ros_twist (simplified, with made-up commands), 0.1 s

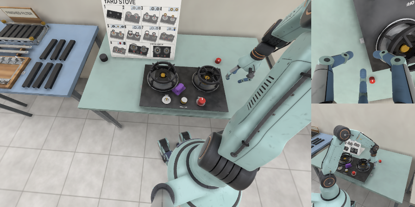R 287 -353 135, 1 3 -100, 92 39 2, 56, tips 0 -36 146, 32 18 147, -31 18 147. Base. Head -17 66. Camera 32 192 664, 39 -12 -91, -29 -96 0

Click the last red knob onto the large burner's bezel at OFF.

twist: {linear: {x: 0.176, y: -0.149, z: -0.055}, angular: {x: 0.01, y: -0.03, z: 0.23}}
gripper: {position: 0.055}
thumb: {thumb_x: 0.000, thumb_y: 0.000, thumb_z: 0.000}
index: {index_x: 0.000, index_y: 0.000, index_z: 0.000}
middle: {middle_x: 0.000, middle_y: 0.000, middle_z: 0.000}
cmd_vel: {linear: {x: 0.000, y: 0.000}, angular: {z: 0.00}}
head: {pan: 0.00, tilt: 0.00}
